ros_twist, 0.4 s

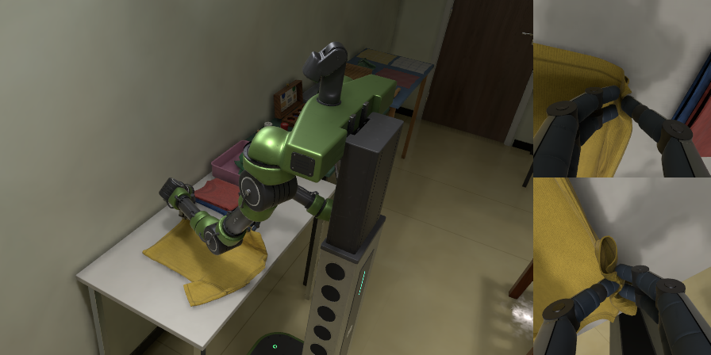R 312 -121 104, -1 -11 -99, -40 -91 10, 0, tips 0 -10 145, 12 1 147, -12 2 145. L 597 -105 49, 0 -25 -97, 19 -95 25, 0, tips 0 6 147, 12 -10 147, -12 -10 147. Base. Camera -407 1178 1328, 38 -74 -55, -86 -50 8

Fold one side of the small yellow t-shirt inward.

right_twist: {linear: {x: 0.005, y: 0.094, z: 0.003}, angular: {x: -0.07, y: 0.01, z: -0.03}}
right_gripper: {position: 0.000}
right_thumb: {thumb_x: 0.000, thumb_y: 0.000, thumb_z: 0.000}
right_index: {index_x: 0.000, index_y: 0.000, index_z: 0.000}
right_middle: {middle_x: 0.000, middle_y: 0.000, middle_z: 0.000}
left_twist: {linear: {x: 0.001, y: 0.027, z: 0.002}, angular: {x: -0.16, y: -0.01, z: -0.03}}
left_gripper: {position: 0.000}
left_thumb: {thumb_x: 0.000, thumb_y: 0.000, thumb_z: 0.000}
left_index: {index_x: 0.000, index_y: 0.000, index_z: 0.000}
left_middle: {middle_x: 0.000, middle_y: 0.000, middle_z: 0.000}
cmd_vel: {linear: {x: 0.000, y: 0.000}, angular: {z: 0.000}}
